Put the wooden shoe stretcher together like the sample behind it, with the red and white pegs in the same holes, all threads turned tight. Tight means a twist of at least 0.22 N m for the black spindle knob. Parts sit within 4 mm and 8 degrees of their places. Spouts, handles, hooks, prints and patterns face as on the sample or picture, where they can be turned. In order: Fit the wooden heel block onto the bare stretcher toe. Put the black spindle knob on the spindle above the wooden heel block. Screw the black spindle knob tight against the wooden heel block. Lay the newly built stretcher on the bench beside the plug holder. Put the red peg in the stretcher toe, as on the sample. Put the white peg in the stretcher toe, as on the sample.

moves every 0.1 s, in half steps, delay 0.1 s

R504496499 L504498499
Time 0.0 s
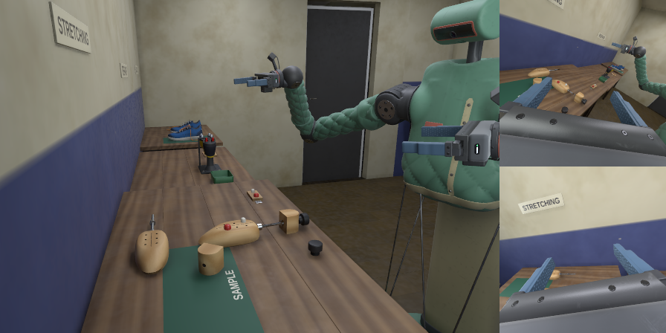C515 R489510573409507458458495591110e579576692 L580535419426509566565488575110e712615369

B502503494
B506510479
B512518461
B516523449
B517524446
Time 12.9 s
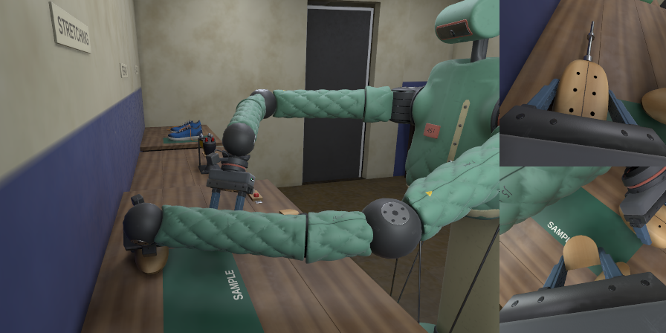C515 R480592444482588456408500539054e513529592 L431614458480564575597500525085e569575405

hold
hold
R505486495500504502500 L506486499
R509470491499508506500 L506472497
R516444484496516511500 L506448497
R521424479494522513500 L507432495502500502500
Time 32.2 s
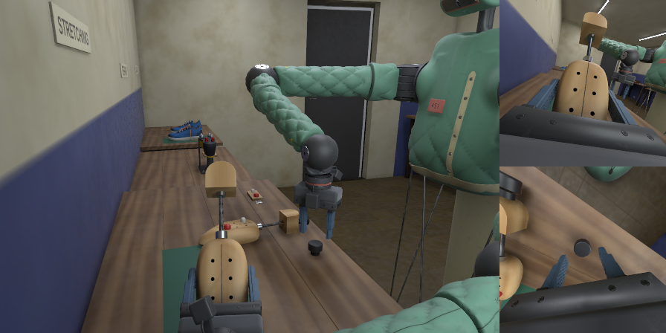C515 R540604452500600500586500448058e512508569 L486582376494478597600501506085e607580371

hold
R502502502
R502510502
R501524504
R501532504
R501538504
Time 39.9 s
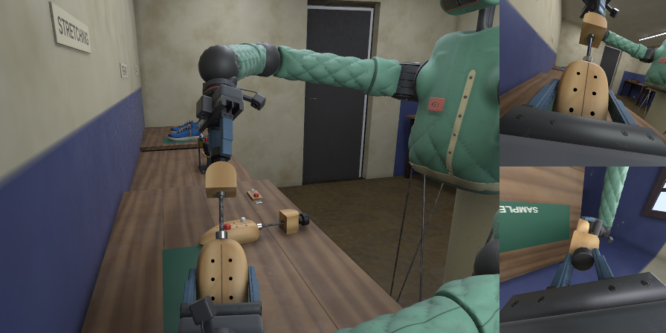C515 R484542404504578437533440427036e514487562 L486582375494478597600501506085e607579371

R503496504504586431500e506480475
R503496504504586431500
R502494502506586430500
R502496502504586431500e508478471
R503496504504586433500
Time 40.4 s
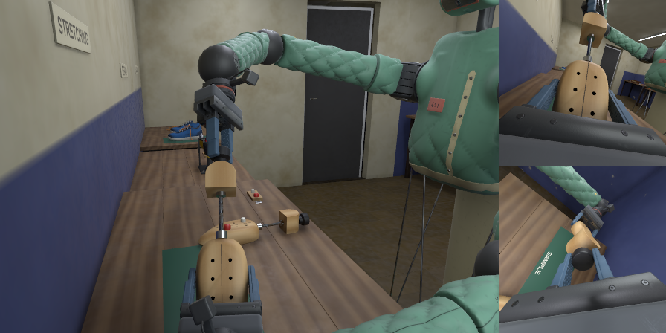C515 R484542404504578437437453438036e517476560 L486582376494478597600501506085e607579371

R503496506504586431500
R503496504504586431500e509480468
R503496504506586430500
R502494502505582435512e515472461
R503496504502552459500
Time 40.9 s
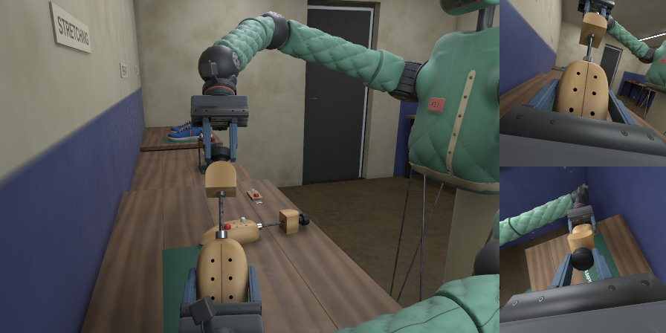C515 R484542404504578437401510506040e521464556 L486582376494478597600501506085e607579371

R503496504502518486500
hold
R501496504500500500500
hold
hold
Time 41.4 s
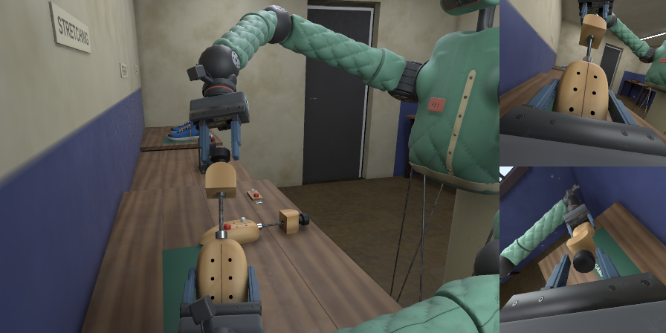C515 R484541405504578437402516514048e522462556 L485582376494478597600501506085e606579371

hold
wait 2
R503498506498464529500
R503498506496430555500
R501500506496416567500e474576502
R499498506494414570500
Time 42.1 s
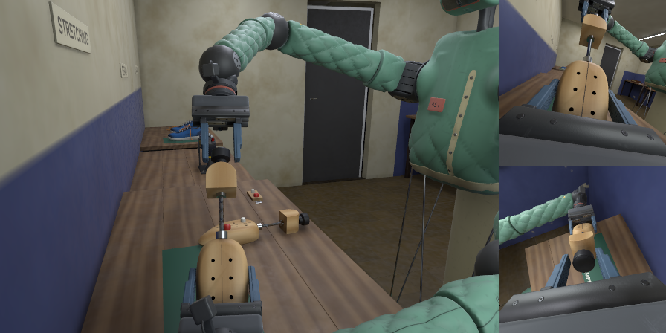C515 R484542405504578438405484474048e519470559 L485582376494478597600501506085e607579371

R503498506496416567500e481566497
R503498506496414569500
R503496504496412569500
R501498504494414568500e485568492
R501498504494414570500
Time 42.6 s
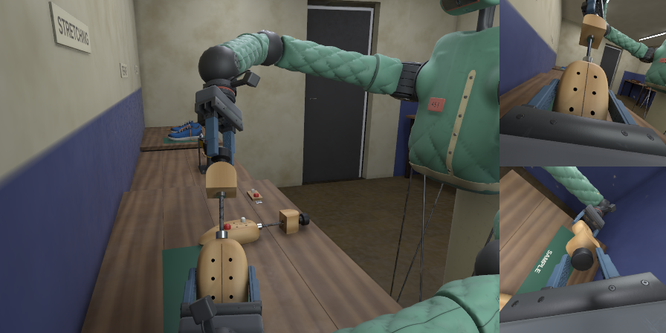C515 R484542405504578438475440424048e515482562 L486582376494478597600501506085e607579371

R503496504496416569500
R505496503496414569500e492554485
R503496504496414567500
R502494502494414570500e494550487
R500498502494414570500
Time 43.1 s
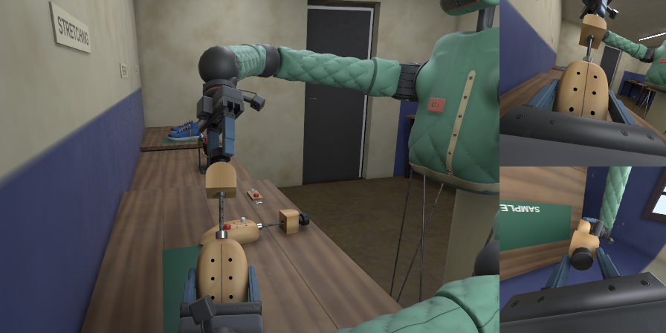C515 R484542406504578437569453445048e514492564 L486582376494478597600501506085e607579371

R503496504496414569500e496544484
R503498504496414569500
R502494502494414572500e498540484
R503498504496416567500
R502494502496414567500e499536480
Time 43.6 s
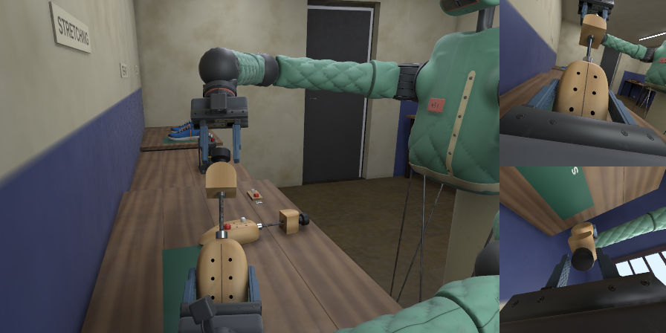C515 R484542406504578437598510518048e513499564 L486582376494478597600501506085e607580371

R502496502496414569500 Le464474519
R503496504496416569500
R503496504496414569500
R503498504496414569500
R502496502494416568500e499530482
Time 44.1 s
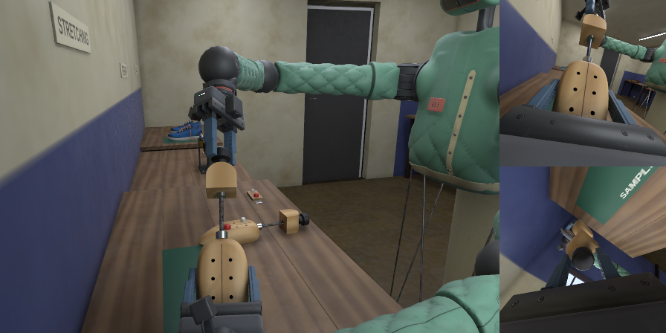C515 R484542406504578438535557574048e512505564 L486582376494478597600501506085e607579371

R502494502494414570500 Le466480519
R503496504494412572500
R503500504496412569500e501536478
R500492502496412569500
R503496504496414571500e501522482
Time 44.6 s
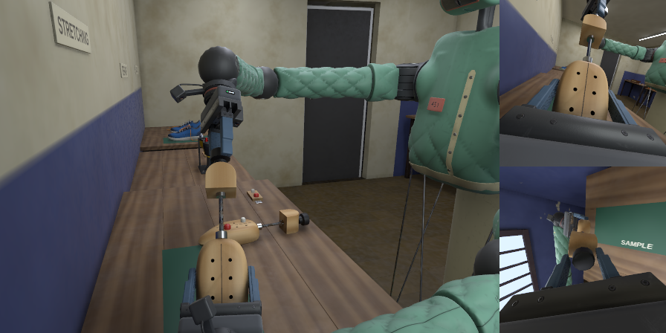C515 R484542405504578438439551560048e512509563 L485582376494478597600501506085e606578371

R503498504495420565460
R501496504496446543460e502520486
R503498504499476518460
R503496504499494504460
hold
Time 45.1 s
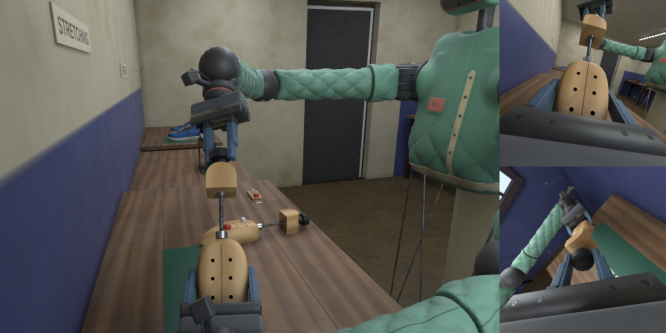C515 R484542405504578438408527528036e512511563 L486582376494478597600501506085e607579371

hold
hold
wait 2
R503494504502536471500
R503494504504570445500e500502484
R503496504504584433500e501492482
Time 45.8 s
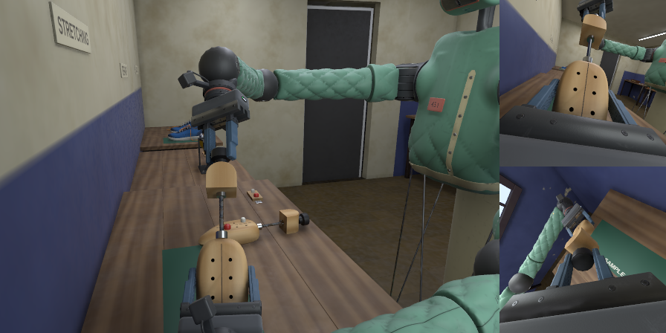C515 R484542405504578438424543549036e512510563 L486582376494478597600501506085e606579371

R501496504504586433500
R501496504504588433500
R501496504506586432500e501496482
R501496504506586432500 Le468482517
R503496504506586432500e501490480
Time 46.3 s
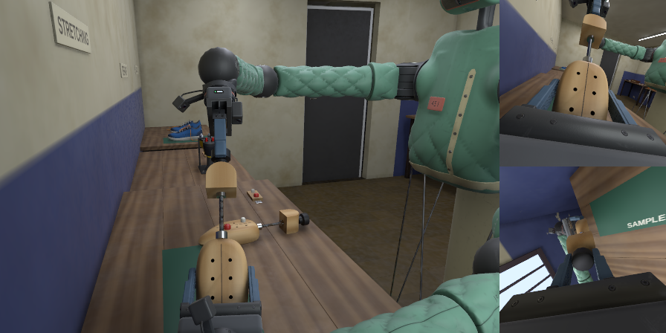C515 R484542405504577437515562577036e512506564 L485581376494478597600501506085e606578371

R503498504506584432500e501490482 Le468488517
R501492504506584432500
R503502506506586430500e504494483
R503492504506586430500 Le466478517
R503496504506584432500
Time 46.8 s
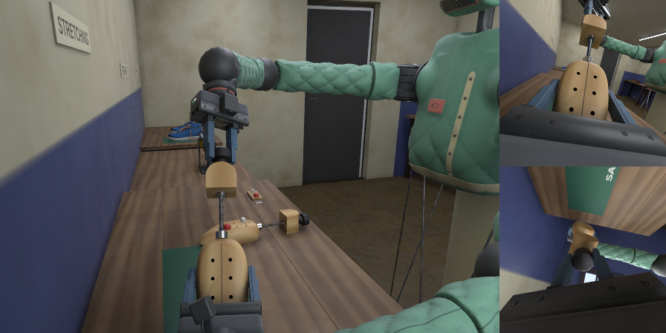C515 R484543405504578437591522534036e513500564 L486582376494478597600501506085e607580371

R503492504504586433500
R503500506504586431500
R501496504504588431500e501496480
R500496502504588433500
R501496504505586435500e503482479
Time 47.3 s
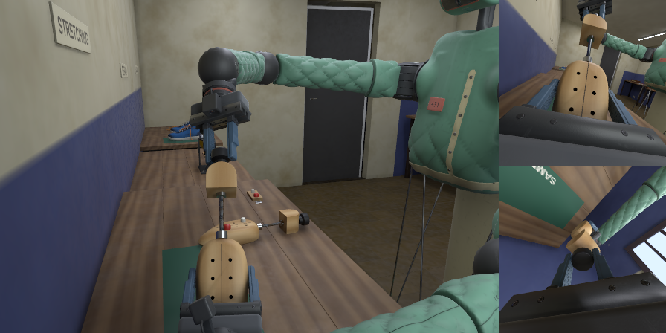C515 R484542405505578437583462459036e513495564 L485582376494478597600501506085e606578372

R501496504506586432500
R501494504506588432500e507474479
R501496504506588432500
R503496506506588430500e507474477
R503496506506586430500
